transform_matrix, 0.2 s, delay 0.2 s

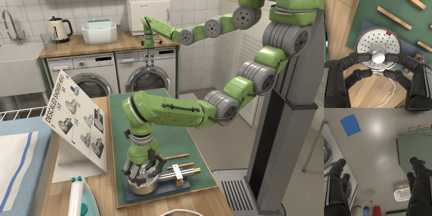R 580 -562 86, 0 0 -100, 0 100 0, 126, tips 18 -74 147, 18 74 147, -18 74 147, -18 -74 147. L 576 480 85, 0 0 -100, -80 -60 0, 23, tips 19 20 131, 18 -19 131, -18 -18 131, -18 19 130. Base. Camera 524 994 653, -1 -85 -53, -100 3 -2
right matrix: -1.000 0.000 -0.002 0.580 0.000 1.000 0.001 -0.562 0.002 0.001 -1.000 0.086; gripper: 0.126; thumb: 0.018 -0.074 0.147; index: 0.018 0.074 0.147; middle: -0.018 0.074 0.147; ring: -0.018 -0.074 0.147
left matrix: 0.604 -0.797 0.004 0.576 -0.797 -0.604 -0.002 0.480 0.004 -0.002 -1.000 0.085; gripper: 0.023; thumb: 0.019 0.020 0.131; index: 0.018 -0.019 0.131; middle: -0.018 -0.018 0.131; ring: -0.018 0.019 0.130
base: 0.000 0.000 0.000

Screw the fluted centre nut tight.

right matrix: -1.000 0.000 -0.001 0.580 0.000 1.000 0.002 -0.562 0.001 0.002 -1.000 0.086
left matrix: 0.978 -0.207 0.005 0.569 -0.207 -0.978 0.004 0.469 0.004 -0.005 -1.000 0.085; gripper: 0.024; thumb: 0.019 0.022 0.131; index: 0.018 -0.018 0.131; middle: -0.018 -0.011 0.131; ring: -0.018 0.011 0.131
